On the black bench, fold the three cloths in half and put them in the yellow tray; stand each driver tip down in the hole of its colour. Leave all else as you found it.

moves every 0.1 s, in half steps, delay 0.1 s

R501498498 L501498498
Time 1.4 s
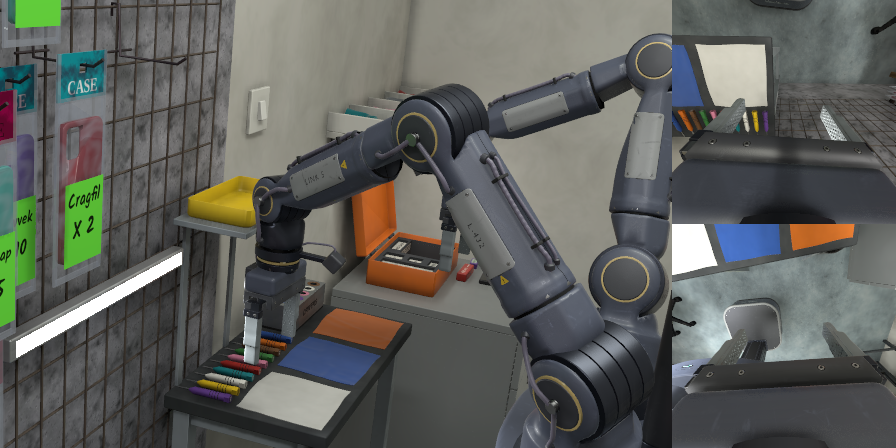C516 R567624636500600500540500592110e632529613 L491643569500600500460500408110e538545519

hold
R501498496 L501498496 B500499500
R500498492 L500500494 B501498500
R499498490 L499500490 B501496500
R499500490 L499498488 B501495500
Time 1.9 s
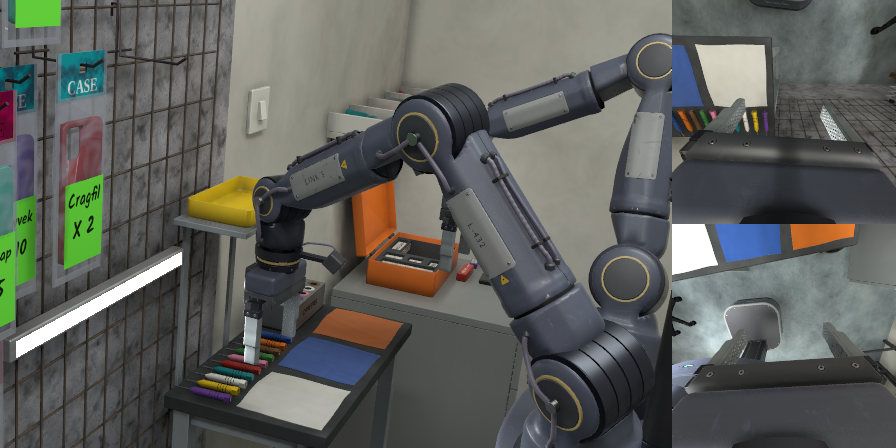C516 R567624636500600500540500592110e632529613 L491643569500600500460500408110e538545519

R501500487 L500498485 B501494500
R500498484 L500498484 B502493500
R499498482 L497498482 B502492500
R499500482 L497500482 B502491500
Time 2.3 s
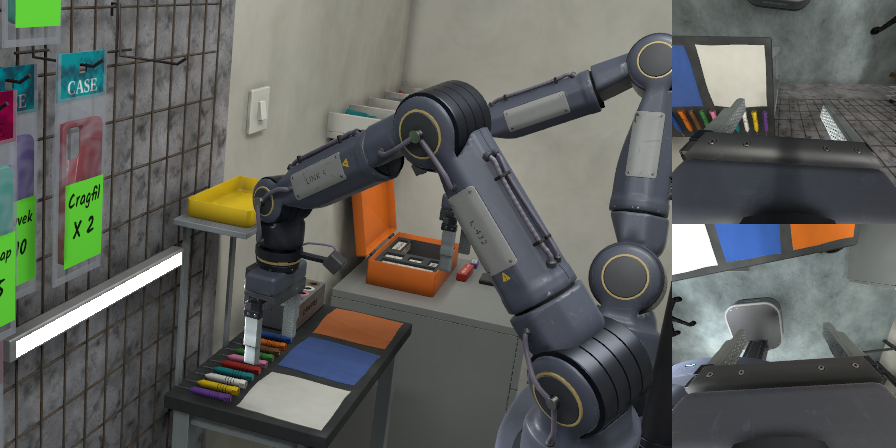C516 R567624636500600500540500592110e633529615 L491643569500600500460500408110e538544520

R498498478 L498500478 B503490500
R497498476 L497498476 B503489500
R497498476 L497498476 B503489500
R497498474 L499498473 B503488500
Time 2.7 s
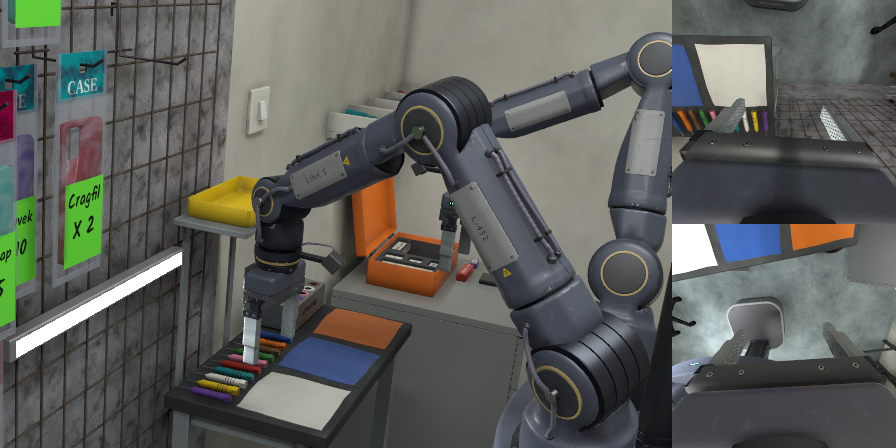C516 R566624636500600500539500592110e634529619 L491643569500600500460500408110e539543522

R496498470 L496498472 B503487500
R496500470 L496498470 B503486500
R498500469 L498498469 B504485499
R497498468 L495500468 B504485499
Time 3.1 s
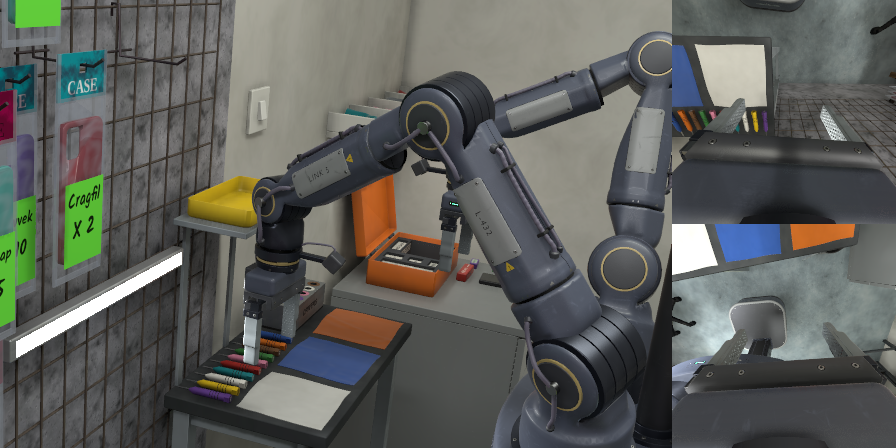C516 R567624636500600500540500592110e635529625 L491643568500600500460500408110e540542524

R496498470 L495500468 B504485500
R494498464 L496498464 B504484500
R497500466 L497498468 B504484500
R497500468 L495498468 B504484500
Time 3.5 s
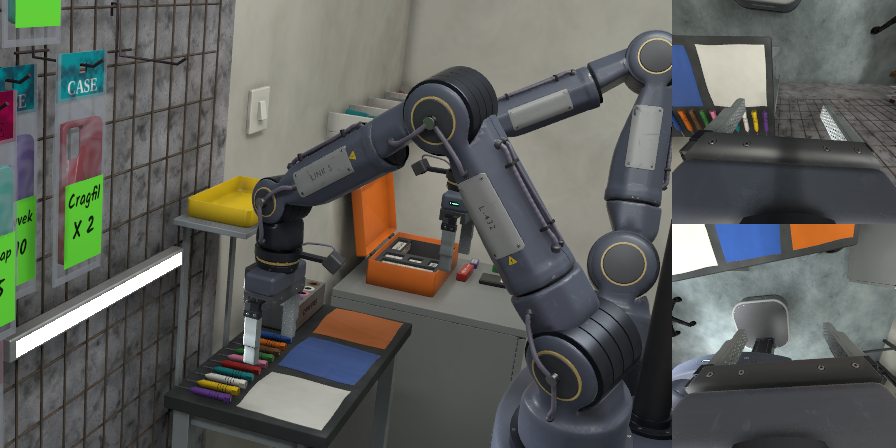C516 R567624636500600500540500592110e636529632 L491643569500600500460500408110e541541527

R495498466 L494498464 B504484500
R495498466 L495500466 B504484500
R497500466 L497500466 B504484500
R497500466 L497498466 B504484500
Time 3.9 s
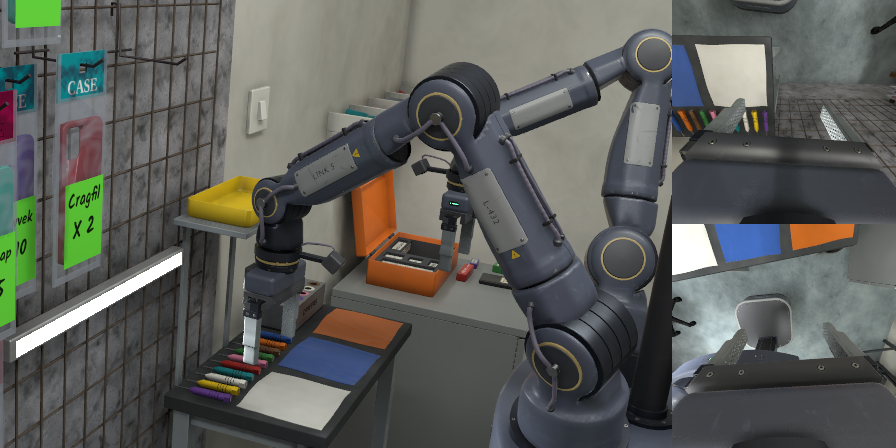C516 R567624636500600500540500592110e636529639 L491643569500600500460500408110e543540530

R495498466 L495498468 B504484500
R495498468 L495498468 B504484500
R497498468 L495498468 B504484500
R498500469 L498498469 B503485500
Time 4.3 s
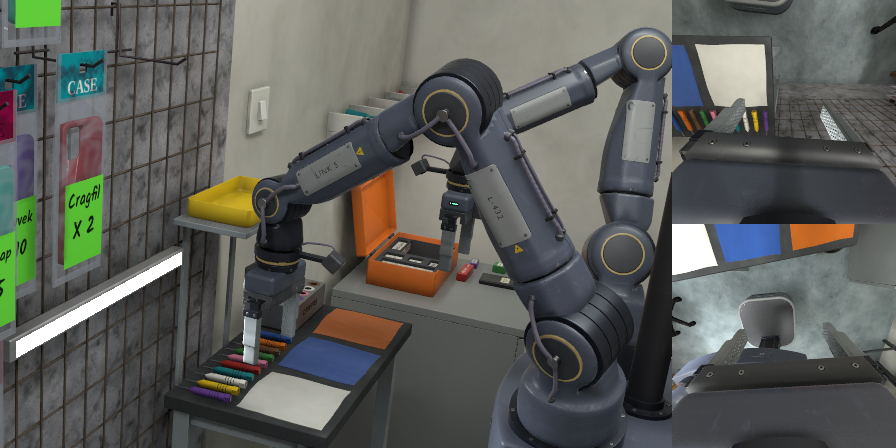C516 R566624636500600500540500592110e635529646 L491643569500600500460500408110e544539533

R496500472 L498500471 B503486500
R496498470 L496498470 B503487500
R496498472 L496498472 B504487500
R497500474 L497500474 B503488500
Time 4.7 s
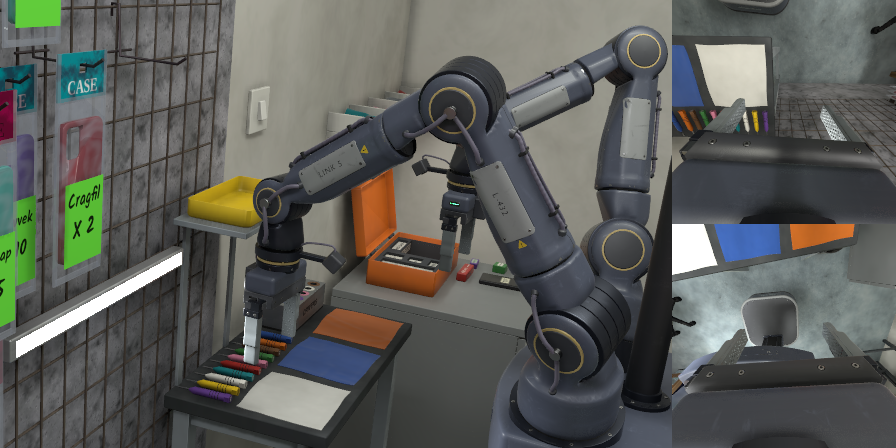C516 R567624636500600500540500592110e634528652 L491643569500600500460500408110e546538536

R497500476 L497500476 B503488500
R498498480 L498498480 B503490499
R499498482 L499498482 B502491500
R499500482 L499498482 B502492500
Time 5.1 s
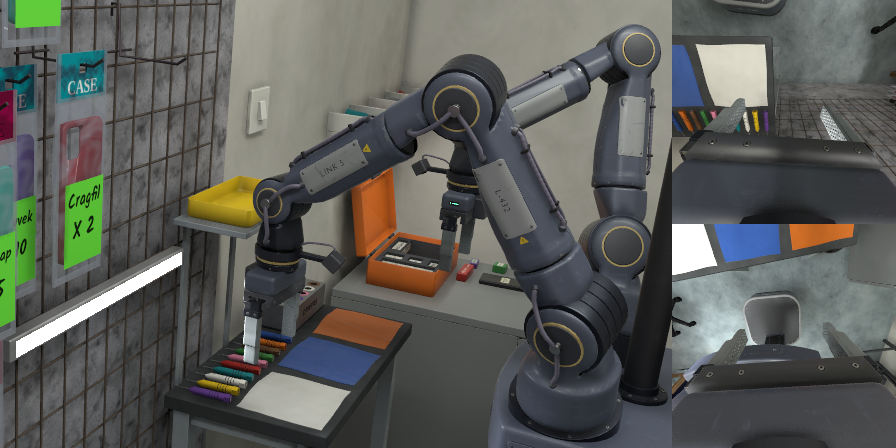C516 R567624636500600500540500592110e633528657 L491643569500600500460500408110e547538539

R500500484 L500498484 B502492500
R499498488 L499500488 B502493500
R499498490 L499500490 B501495500
R501498489 L502498491 B501496500
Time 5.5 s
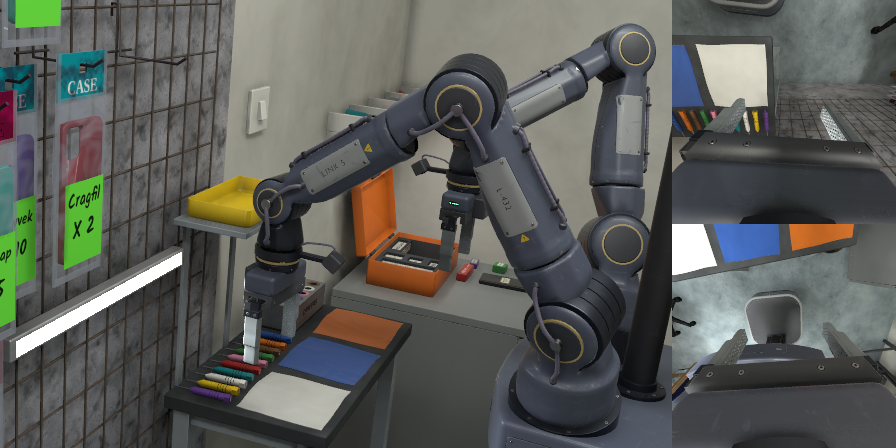C516 R567624637500600500540500592110e632528661 L491643569500600500460500408110e547538541

R502500491 L500498492
B500498500
hold
R502498499
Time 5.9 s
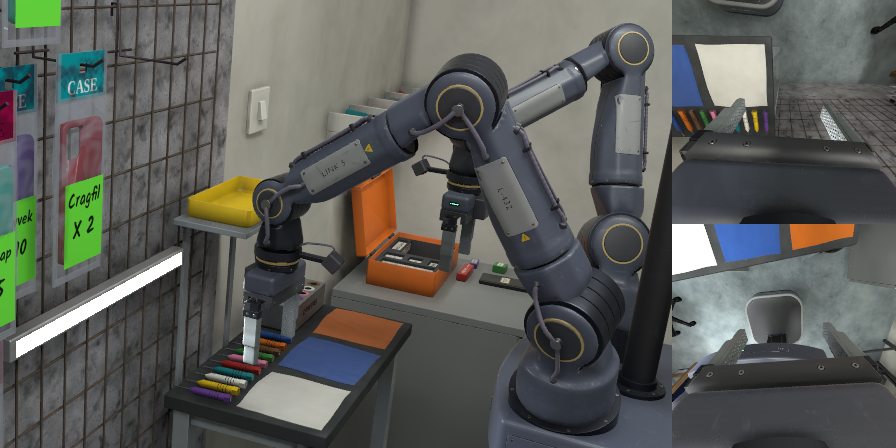C516 R567624636500600500540500592110e631528662 L491643569500600500460500408110e548538541

hold
L502498499
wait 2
R500500500
R491500498500494500500 L502498499500506500500
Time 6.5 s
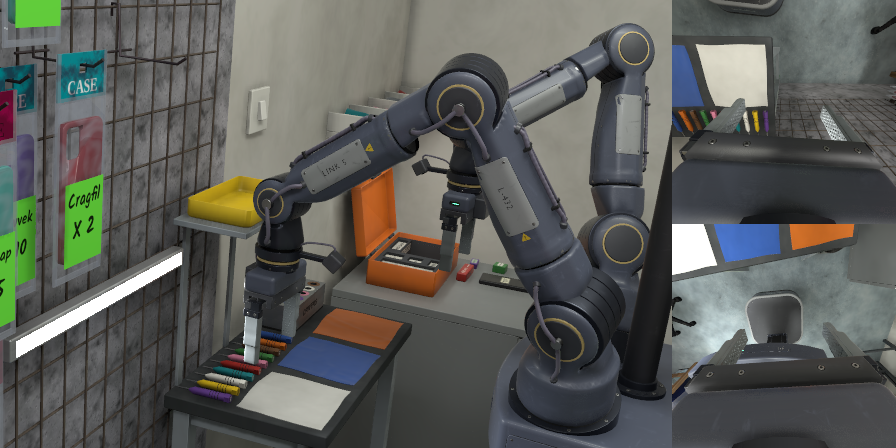C516 R567624636500600500540500592110e631528662 L491643569500600500460500408110e548538542

R480500495500488500495 L504498499500512500495
R467500493501482502500 L506500498500516500500
R457502489501476502491 L506500498501522502491
R451504487499470502500 L506502498502526501500
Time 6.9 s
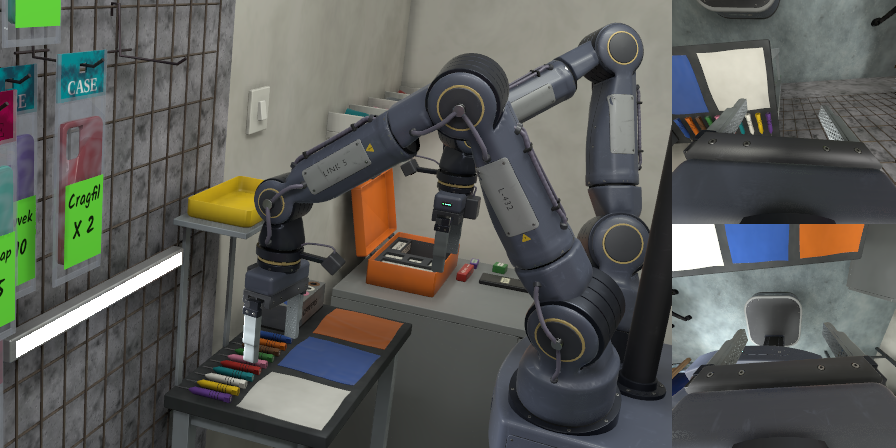C516 R562624635500600500532500595110e627529662 L492643569500600500453500412105e548538541

R446506486498466501496 L506502500502530499497
R447510488501466502500 L507502502500530500500
R449514487501468502496 L507504502501530502496
R450516485499468502500 L507506502502530501500
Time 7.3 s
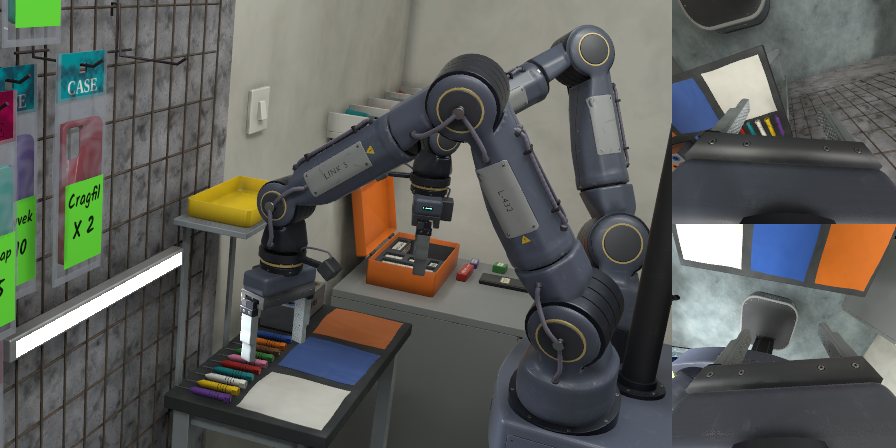C516 R549626632499600500505501600094e614531662 L493644569500600501433500426094e548538539

R453516486499468502496 L507506504502530499496
R454518486501466502500 L508506506500530500500
R456522485501466502496 L507508504500530500496
R458524485499468502500 L505510505502530501500
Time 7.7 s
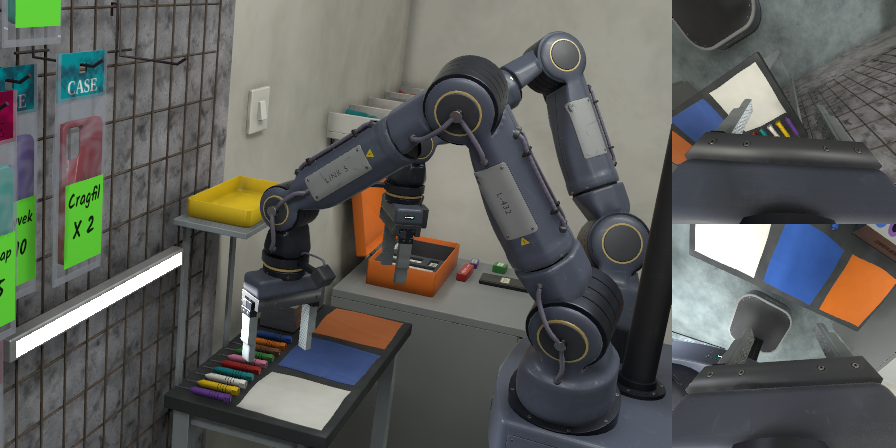C516 R538630629499600499479501598086e602535662 L494646570500600502418501443086e547538538

R460524484499468502496 L506510507502530501496
R460526484499466502500 L508510508500530500500
R462530484501466502496 L507512509500530500496
R464532483501466502500 L507514509501530502500
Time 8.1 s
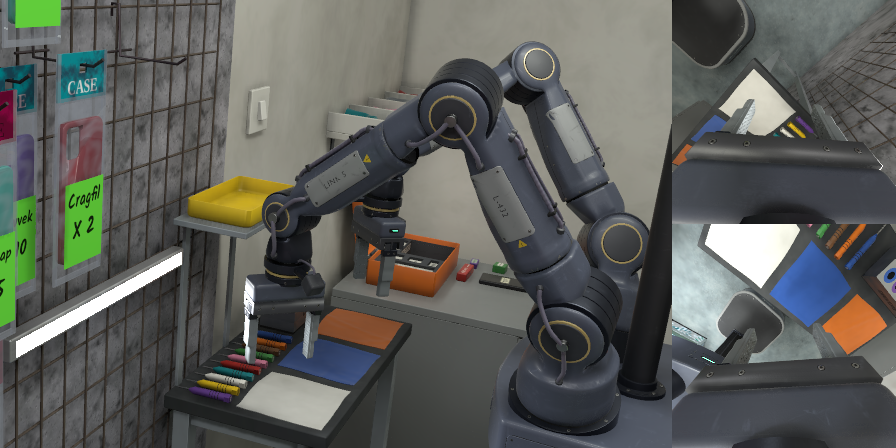C516 R530635626498600498459502591082e592541661 L495648571500600503408501461082e546539537

R466532483499468502497 L507514509502530501496
R468532482499468502500 L507516509502530499500
R468534482501466502496 L507516510500530500496
R470536483501468502500 L505518511501530502500
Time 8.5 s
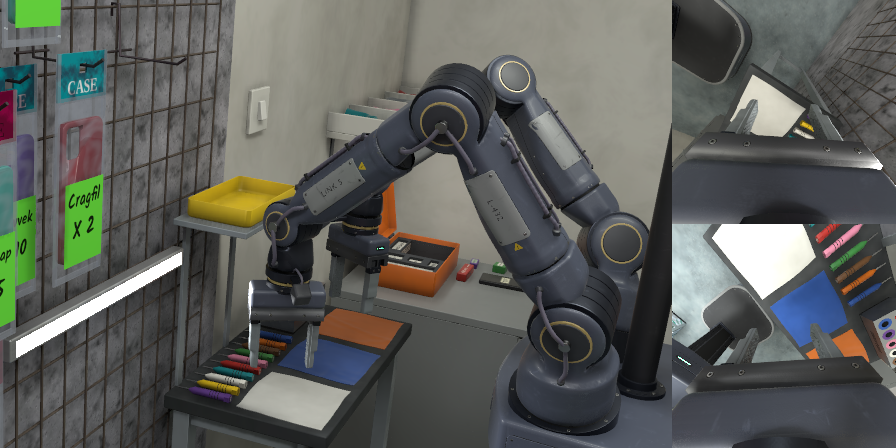C516 R521644621498600497434501575071e582548660 L496652574501600504401501486070e543541537

R472538483499468502496 L505518511502530501496
R474540480499466502500 L507520510502530499500
R476542480499466502496 L508522512500530500497
R478540479499468502500 L508522512501530502500
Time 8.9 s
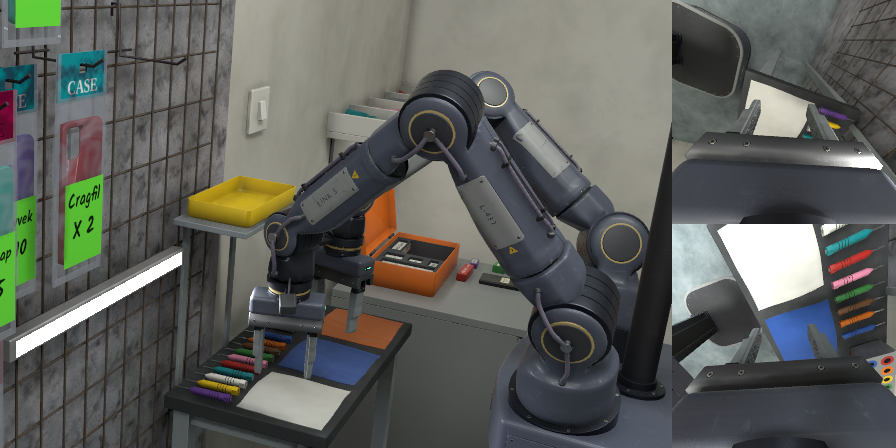C516 R514653617498600496417501556063e574556659 L497657576501600504400501510063e540544537

R478542481501468502497 L508524512502530501497
R480544481501472502500 L506526513502526501500
R482546480501478502500 L506532515500520500500
R484548482498488501500 L505542517
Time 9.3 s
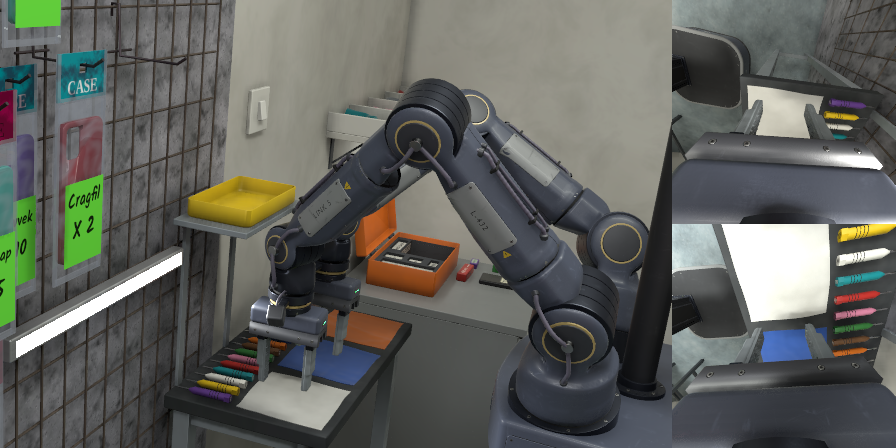C516 R509663612498600495407500536060e566564656 L498663579502600505405500530060e537547538

R489548484 L504548520
R495540491 L502540516
R498528492501500502500 L501528512
R499512496 L502512506
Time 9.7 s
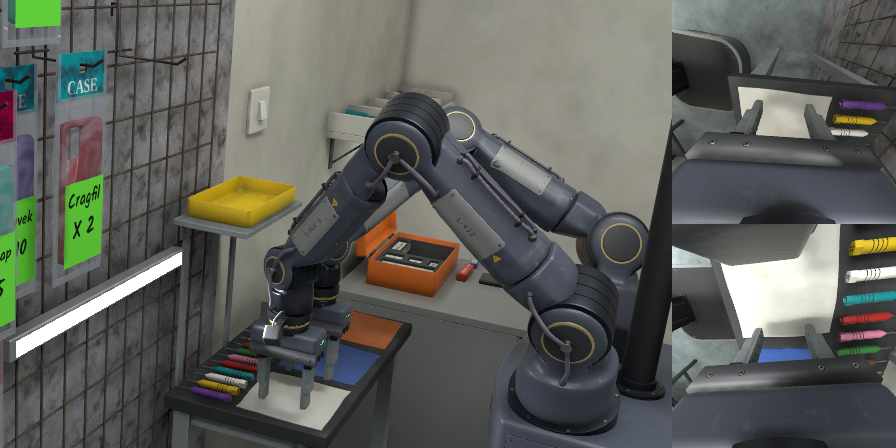C516 R507672609498600495406500533060e561572653 L498672582502600505405500532060e531553543

hold
hold
L502498501
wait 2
R504498501
R504496501e500504506 L504496501
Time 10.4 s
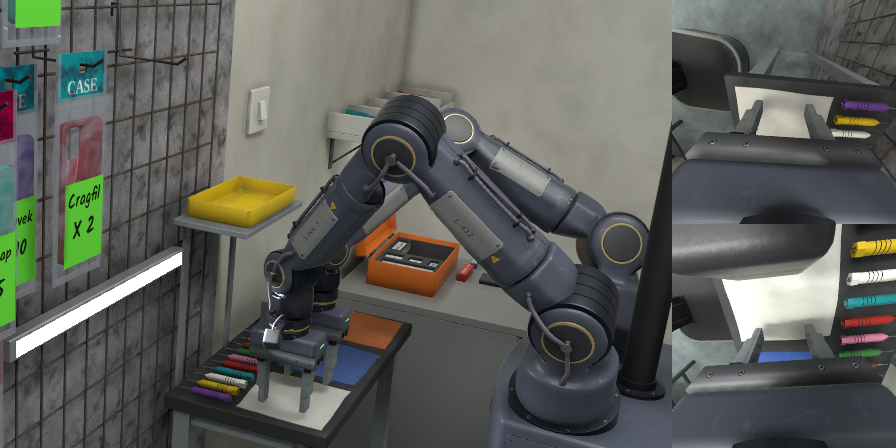C516 R507673609498600495406500533060e561573653 L498673583502600505405500532060e530554544

hold
hold
hold
R502500501 L500500500
R502506501 L500506500
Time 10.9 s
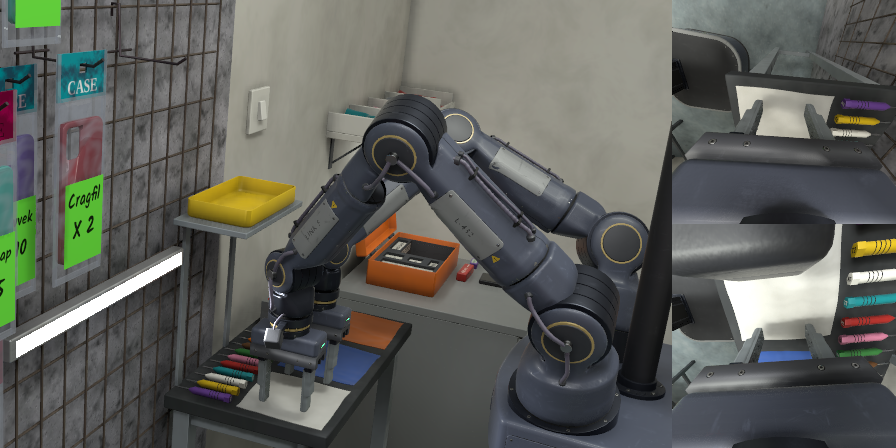C516 R507673609498600495406500533060e561573653 L498673583502600505405500532060e530553544

R502512499 L502510501
R500514500 L502512501
R500514500 L502514501
R502516501 L500514500
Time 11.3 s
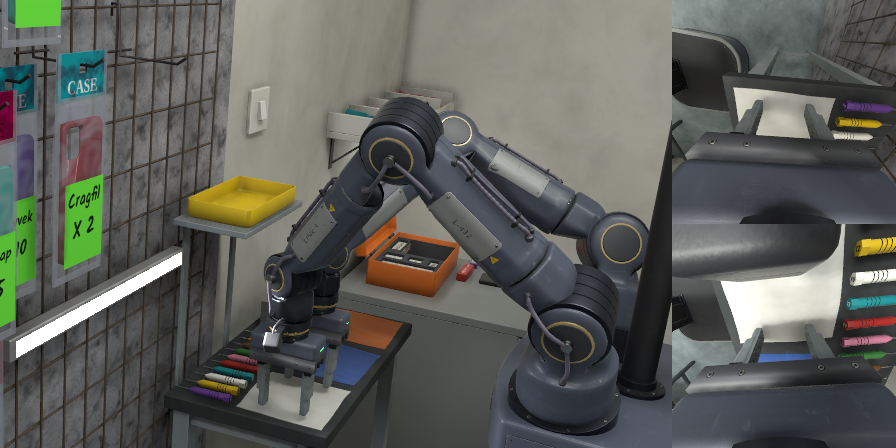C516 R507675609498600495406500533060e560574653 L498675583502600505405500532060e529555544

R502514501 L500514500
R502510501 L502510501
hold
R502508501
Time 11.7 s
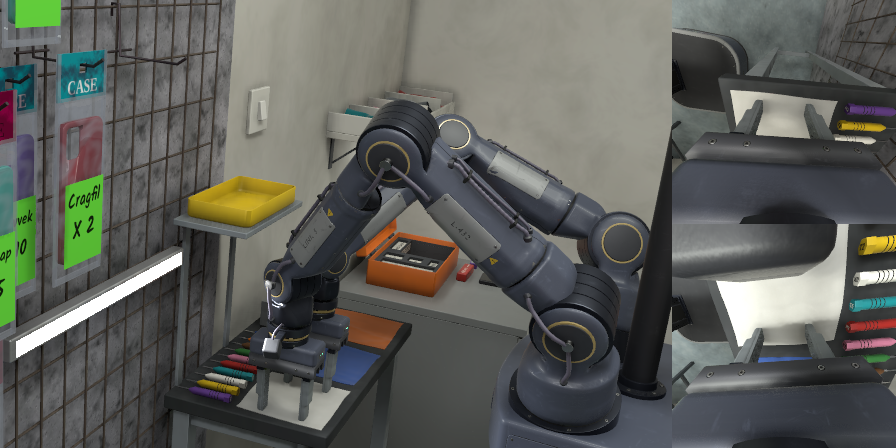C516 R507677609498600495406500533060e559575653 L498677583501600505405500532060e528556545

R502506501 L502506499
L502504499
R502504501
hold
L502502499
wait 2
R502502501500500500495 L502502501500502500495
L502504501
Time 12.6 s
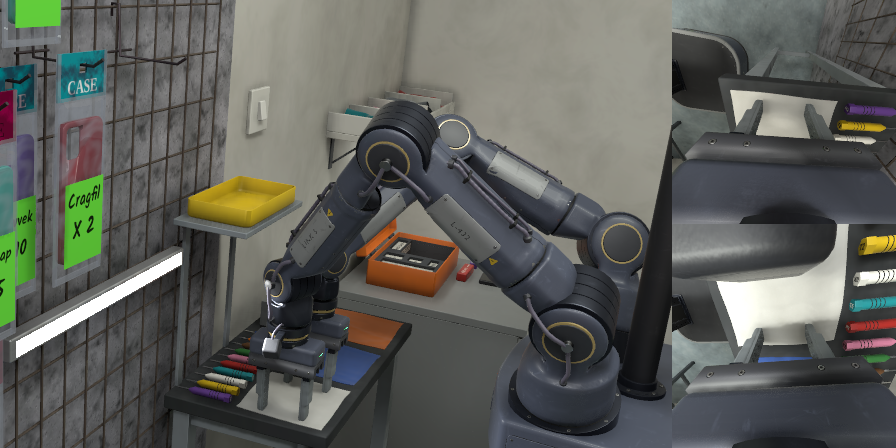C516 R507677609498600495406500533060e559575653 L498677583502600505405500532060e528556545

R502504501 L502504499500500500500
L502502499500500500497
hold
R502504501500500500497 L502504499
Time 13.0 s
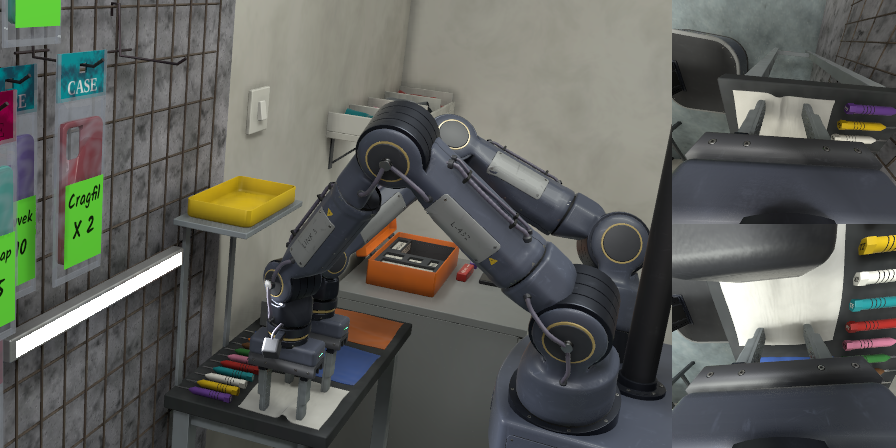C516 R507677609498600495406500533055e559575653 L498677583501600505406500533053e528556545

hold
hold
R502504501500500500495 L504504499500500500495
hold
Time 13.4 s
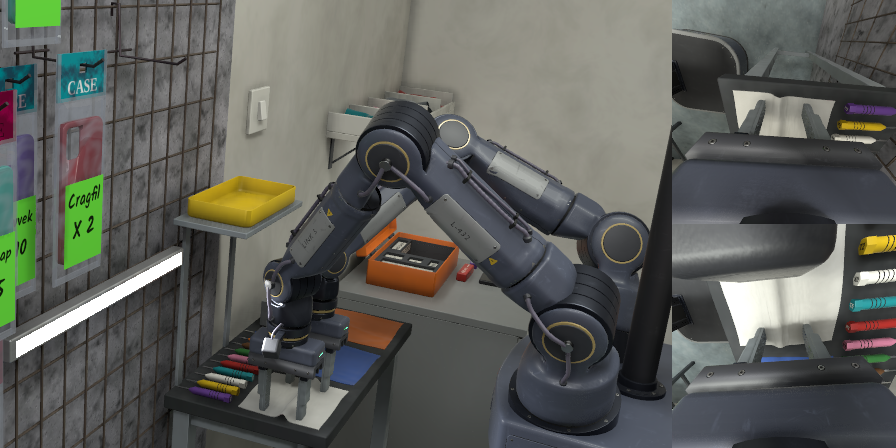C516 R507677609498600495406500533053e559575653 L498677583501600505406500533053e528556545

hold
hold
R502504501500500500495 L502504499500500500495
hold
R502504501500500500497 L502504499500500500497
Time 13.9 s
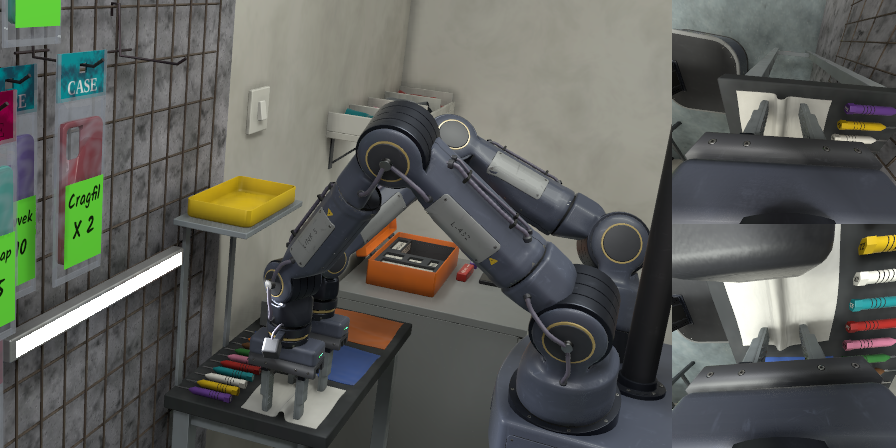C516 R507677609498600495406500533044e559575653 L498677583501600505406500533044e528556545

hold
hold
hold
R502504501500500500495 L504502499500500500495
hold
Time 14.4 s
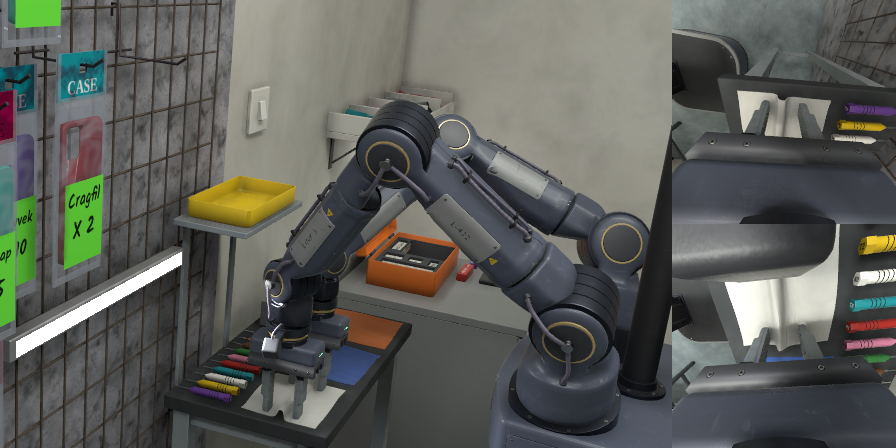C516 R507677609498600495406500533037e559575653 L498677583501600505406500533036e528556545

L502504499
hold
R502504499500500500495 L502504499500500500495
hold
R502504501500500500497 L504504499500500500497
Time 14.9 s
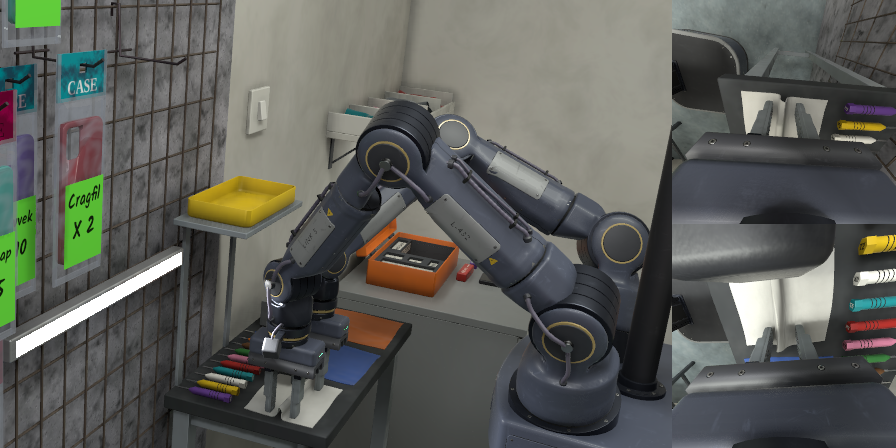C516 R507677609498600495406500533032e559575653 L498677583501600505406500533032e528556545

hold
hold
hold
R502504501500500500495 L504504499500500500495
hold
